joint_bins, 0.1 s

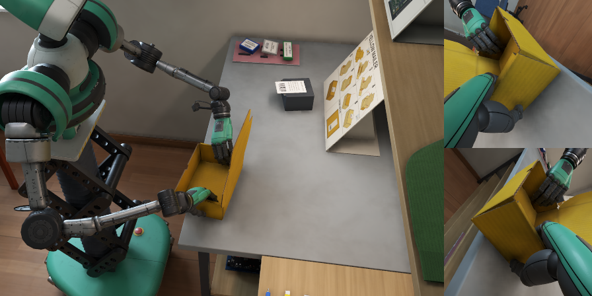R joints 10 40 -26 104 68 -52 -74, 448 -147 822, 39 5 -92, 9 99 9, 3, tips 16 44 122, 20 62 126, 4 62 126, -13 63 122, -27 63 110. L joints 27 37 -38 90 79 -58 -88, 484 112 823, 37 -12 -92, 16 98 -7, 8, tips 17 -55 118, 21 -78 125, 4 -78 125, -13 -78 122, -27 -78 109. Torso joints 321. Base. Camera 646 -1051 2000, -11 71 -70, 99 15 -1

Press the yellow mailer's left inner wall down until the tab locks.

133 124 125 123 127 130 120 0 128 126 129 128 129 128 128 129 128 128 129 128 128 128 128 124 130 129 132 123 137 130 0 128 130 129 128 127 128 128 128 128 128 128 128 128 128 128 128 128 128 128
